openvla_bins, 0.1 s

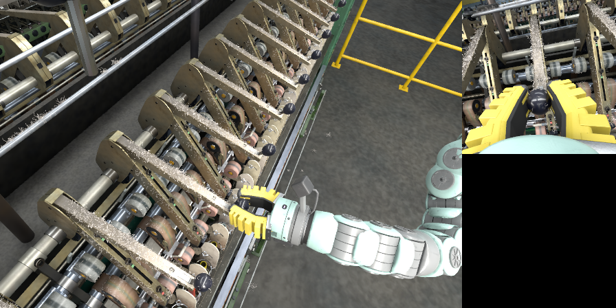R 17 94 544, -91 -24 33, 40 -65 65, 19. Camera 1879, 12 -64 -76

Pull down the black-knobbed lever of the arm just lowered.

128 128 128 128 128 128 115
